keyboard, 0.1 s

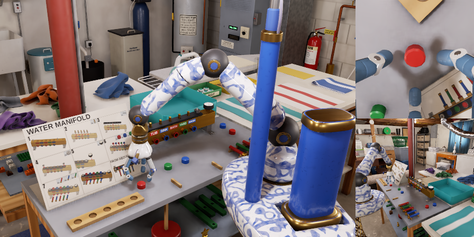R -128 800 1227, 1 100 0, -81 1 59, 62, tips 0 -39 147, 34 19 146, -33 20 146. Base. Camera 856, 1 41 91, 100 -2 0

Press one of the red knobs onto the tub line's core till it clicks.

> f7 s1 x6 thumb 0 3 0 index -2 -1 0 middle 2 -2 0
